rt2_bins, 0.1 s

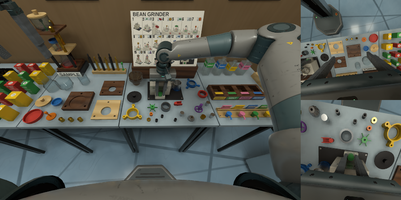R 569 -66 46, 0 0 -100, 0 100 0, 30. L 479 407 351, 0 0 -100, 0 100 0, 128. Base. Camera 131 1 544, 61 -1 -79, -1 -100 0

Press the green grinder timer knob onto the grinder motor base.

0 128 128 128 128 128 128 185 128 128 128 128 128 128 0 128 128 128
